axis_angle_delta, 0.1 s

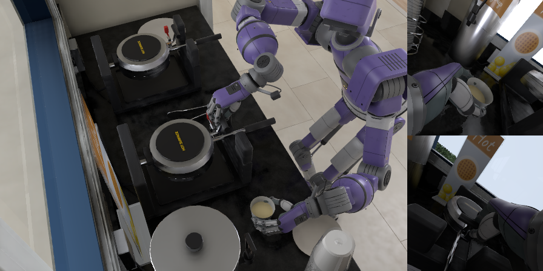R 586 104 211, 34 0 -94, 94 0 34, 1, tips 15 38 125, 21 54 126, 4 54 125, -12 51 121. L 551 360 52, 59 -71 -38, -77 -64 0, 61, tips 15 -7 124, 21 -84 126, 4 -83 125, -12 -79 122. Camera 856 861 1158, -17 -60 -78, -94 34 -5

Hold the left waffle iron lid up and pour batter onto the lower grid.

right position: 0.0 -0.1 0.0; rotation: 0.33 0.54 -0.78 0.1; gripper: 0.0; thumb: 0.0 0.4 -0.1; index: 0.0 -0.4 -0.1; middle: 0.0 0.1 0.0; ring: 0.0 -0.3 0.0
left position: 0.0 0.0 0.0; gripper: 4.4; thumb: 0.0 -1.3 0.0; index: 0.0 0.5 0.0; middle: 0.0 0.3 0.0; ring: 0.0 0.2 0.0
